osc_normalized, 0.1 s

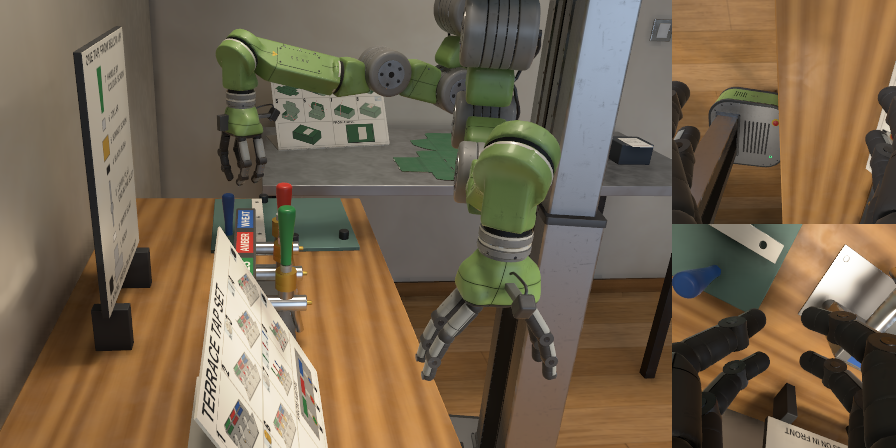R 536 -26 192, 0 1 -100, -67 74 1, 24, tips 18 -20 147, 18 20 147, -18 20 147, -18 -20 147. L 115 596 188, 0 0 -100, 99 13 0, 126, tips 18 74 147, 18 -74 147, -18 -74 147, -18 74 147. Base. Camera 278 1280 648, 4 -92 -39, -100 -6 4

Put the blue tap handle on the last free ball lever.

[0.073, -0.138, -0.073, -0.001, 0.002, 0.265, 0.62, 0.000, 0.000, 0.000, 0.000, 0.000, 0.000, 0.000, 0.000, 0.000, 0.000, 0.000, 0.000, 0.000, 0.000, 0.000, 0.000, 0.000, 0.000, -1.00, 0.000, 0.000, 0.000, 0.000, 0.000, 0.000, 0.000, 0.000, 0.000, 0.000, 0.000, 0.000, 0.000, 0.000, 0.000]
